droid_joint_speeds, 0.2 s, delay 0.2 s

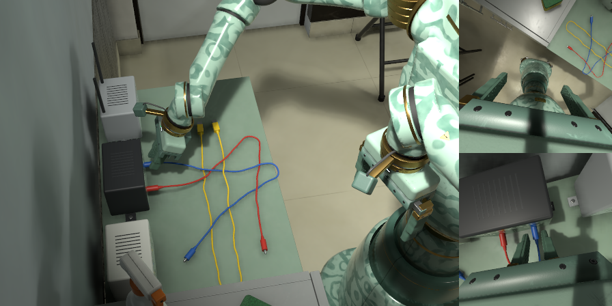R joints 80 56 -107 84 67 -51 81, 562 -412 836, 44 -14 -89, -30 -95 0, 24. L joints 121 27 -91 120 148 -107 125, 341 70 1151, 0 0 -100, 0 -100 0, 110. Torso joints 357. Base. Camera 774 387 1893, -28 -55 -79, -89 46 0

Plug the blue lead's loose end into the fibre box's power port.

[0.09, -0.09, -0.10, 0.28, -0.14, 0.05, -0.16, 0.78, 0.00, 0.00, 0.00, 0.00, 0.00, 0.00, 0.00, 0.00, 0.001, 0.000, 0.000, 0.00]
